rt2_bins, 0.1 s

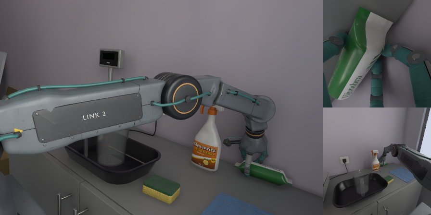R 822 -244 901, 46 6 -89, 88 10 46, 40, tips 0 -54 148, 14 6 146, -13 7 146. Camera 11 -427 1230, 77 60 -20, 63 -77 10

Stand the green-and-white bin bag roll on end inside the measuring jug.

0 123 126 128 126 128 128 208 128 128 128 128 129 128 128 129 129
